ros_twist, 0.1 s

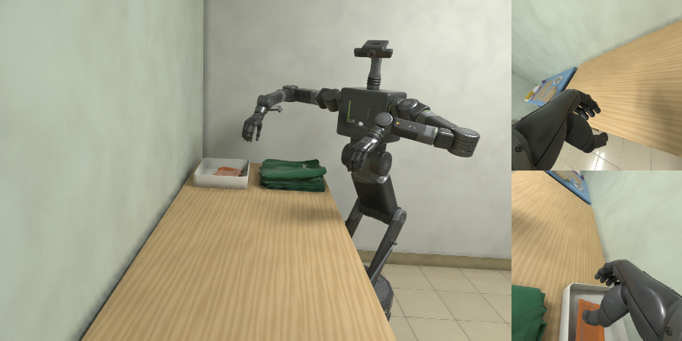R 422 -390 252, 12 1 -99, 91 39 12, 65, tips 15 7 124, 21 87 125, 4 87 125, -13 87 122, -28 90 109. L 397 247 253, 14 0 -99, -99 1 -14, 40, tips 14 -19 124, 21 -74 125, 4 -75 125, -13 -75 122, -28 -77 110. Base. Camera 1653 1151 678, -60 -74 -29, -78 62 5

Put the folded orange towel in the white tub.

right_twist: {linear: {x: 0.019, y: -0.197, z: -0.056}, angular: {x: -0.06, y: 0.01, z: 0.36}}
right_gripper: {position: 0.068}
right_thumb: {thumb_x: 0.000, thumb_y: 0.000, thumb_z: 0.000}
right_index: {index_x: 0.000, index_y: 0.000, index_z: 0.000}
right_middle: {middle_x: 0.000, middle_y: 0.000, middle_z: 0.000}
right_ring: {ring_x: 0.000, ring_y: 0.000, ring_z: 0.000}
right_little: {little_x: 0.000, little_y: 0.000, little_z: 0.000}
left_twist: {linear: {x: 0.000, y: -0.004, z: 0.001}, angular: {x: 0.00, y: 0.00, z: 0.00}}
left_gripper: {position: 0.040}
left_thumb: {thumb_x: 0.000, thumb_y: 0.000, thumb_z: 0.000}
left_index: {index_x: 0.000, index_y: 0.000, index_z: 0.000}
left_middle: {middle_x: 0.000, middle_y: 0.000, middle_z: 0.000}
left_ring: {ring_x: 0.000, ring_y: 0.000, ring_z: 0.000}
left_little: {little_x: 0.000, little_y: 0.000, little_z: 0.000}
cmd_vel: {linear: {x: 0.000, y: 0.000}, angular: {z: 0.00}}
